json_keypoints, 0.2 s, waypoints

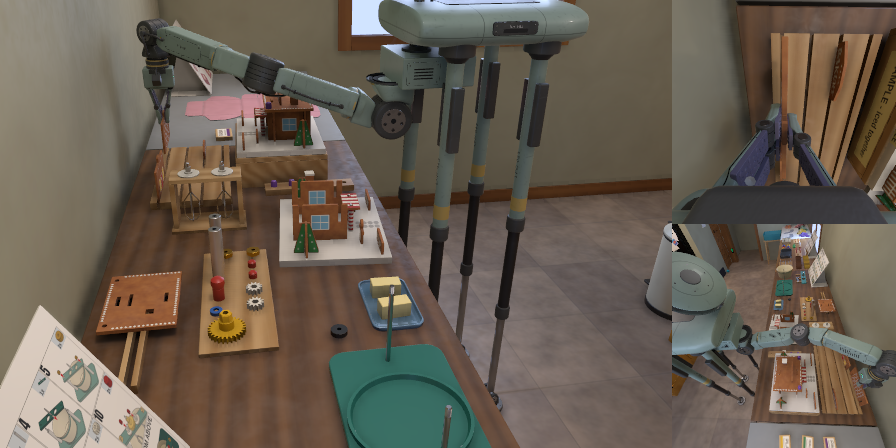R 844 -265 157, 0 1 -100, -100 6 0, 5. Base. Camera 745 1558 678, -21 -87 -45, -97 23 1
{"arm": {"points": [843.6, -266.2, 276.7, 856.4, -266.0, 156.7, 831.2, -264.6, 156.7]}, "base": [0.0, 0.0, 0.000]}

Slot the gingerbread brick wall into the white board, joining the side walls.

{"arm": {"points": [827.4, -239.7, 322.7, 837.4, -239.4, 202.7, 817.4, -238.3, 202.7]}, "base": [0.0, -0.1, 0.000]}
